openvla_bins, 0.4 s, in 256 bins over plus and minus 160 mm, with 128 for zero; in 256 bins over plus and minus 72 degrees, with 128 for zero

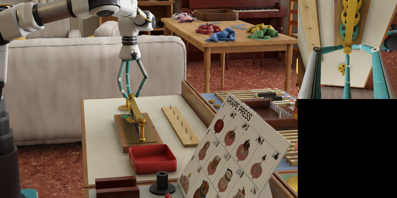R -72 -18 1992, 2 97 26, -96 -5 26, 34, tips 0 -24 200, 21 12 200, -20 12 200. Camera 616, -2 -97 -26

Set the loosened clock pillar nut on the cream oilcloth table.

128 128 128 129 180 142 34 128 132 128 124 126 128 132 126 128
